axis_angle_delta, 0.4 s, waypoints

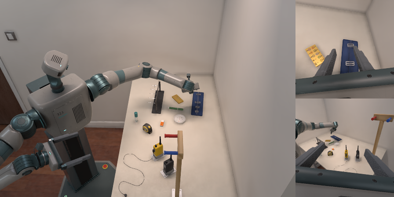R 389 -88 1274, 10 96 -27, 97 -16 -20, 128. L 258 936 923, -33 63 -70, 67 68 30, 54. Base. Camera 1192 -345 2249, -56 49 -67, 68 73 -4

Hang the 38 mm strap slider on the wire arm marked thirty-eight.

right position: 0.0 0.0 0.0; rotation: 0.75 0.21 0.63 0.1
left position: 5.1 2.1 -8.9; rotation: -0.46 0.84 -0.27 18.3
base: 0.0 0.0 0.0
